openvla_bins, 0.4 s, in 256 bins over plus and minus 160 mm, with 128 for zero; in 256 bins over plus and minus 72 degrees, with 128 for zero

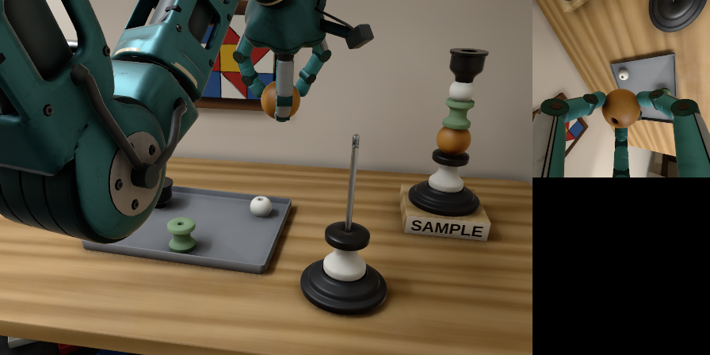R 19 -109 628, -1 64 77, -86 39 -34, 46, tips 0 -31 152, 27 16 152, -27 15 152. Base. Camera 1249, 1 -91 -40

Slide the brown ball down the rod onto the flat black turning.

174 129 75 128 128 128 54 128 128 128 128 128 128 128 128 128 128 128 128
